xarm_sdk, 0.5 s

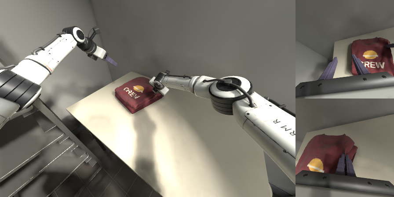R 759 -70 86, 62 0 -79, -53 -73 -42, 4. L 810 246 299, 67 -24 -70, -50 -84 -19, 61. Base. Head 0 42. Camera 153 0 561, 74 0 -67, 0 -100 0
right.set_servo_cartesian([759.2, -70.2, 85.6, -151.8, -27.0, -49.7])
right.set_gripper_position(29)
left.set_servo_cartesian([810.3, 245.8, 298.6, -164.5, -43.5, -41.8])
left.set_gripper_position(402)
base.move(0.0, 0.0, 0.0)
head.move(0.0, 42.1)

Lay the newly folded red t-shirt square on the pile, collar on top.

right.set_servo_cartesian([749.2, -77.1, 85.8, -151.9, -26.9, -49.7])
right.set_gripper_position(0)
left.set_servo_cartesian([810.4, 246.0, 298.2, -164.5, -43.5, -41.7])
base.move(-0.2, 0.0, 0.0)
